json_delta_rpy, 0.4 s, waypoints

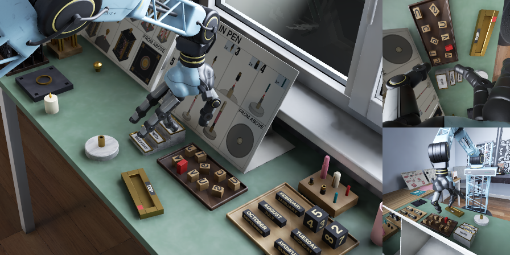R 853 30 145, -5 1 -100, -96 26 5, 55, tips 0 -48 176, 30 124 157, 0 30 178, -30 124 157. Camera 65 -954 1113, 50 61 -62, 79 -61 4

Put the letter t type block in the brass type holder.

{"arm": {"position": {"x": 43.1, "y": -13.0, "z": -57.7}, "rotation": {"roll": -0.1, "pitch": -0.6, "yaw": -0.2}, "grip": 0.23, "thumb": {"thumb_x": 0.0, "thumb_y": 16.4, "thumb_z": 0.1}, "index": {"index_x": 0.0, "index_y": -0.3, "index_z": 0.4}, "middle": {"middle_x": 0.0, "middle_y": -3.4, "middle_z": 0.0}, "ring": {"ring_x": 0.0, "ring_y": -0.3, "ring_z": 0.4}}}
